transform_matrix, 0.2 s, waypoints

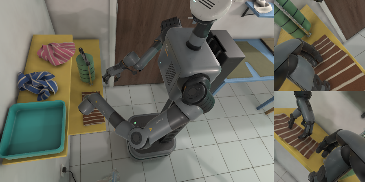R 381 -190 104, 21 4 -98, 96 21 21, 48, tips 17 15 124, 26 79 125, 6 79 124, -13 40 67. L 517 -57 19, 0 -3 -100, 0 100 -3, 48, tips 17 -15 124, 26 -79 125, 6 -79 125, -13 -41 66. Base. Camera 456 503 1026, -21 -53 -82, -97 18 14
right matrix: -0.210 0.955 0.208 0.381 0.978 0.206 0.044 -0.190 0.000 0.213 -0.977 0.104; gripper: 0.048; thumb: 0.017 0.015 0.124; index: 0.026 0.079 0.125; middle: 0.006 0.079 0.124; ring: -0.013 0.040 0.067
left matrix: -1.000 -0.002 -0.002 0.517 -0.002 1.000 -0.026 -0.057 0.002 -0.026 -1.000 0.019; gripper: 0.048; thumb: 0.017 -0.015 0.124; index: 0.026 -0.079 0.125; middle: 0.006 -0.079 0.125; ring: -0.013 -0.041 0.066
base: 0.000 0.000 0.000

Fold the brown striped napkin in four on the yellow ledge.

right matrix: -0.210 0.956 0.206 0.381 0.978 0.205 0.044 -0.190 0.000 0.210 -0.978 0.104; gripper: 0.047
left matrix: -1.000 -0.003 -0.002 0.517 -0.002 1.000 -0.026 -0.057 0.002 -0.026 -1.000 0.017; gripper: 0.047; index: 0.027 -0.078 0.125
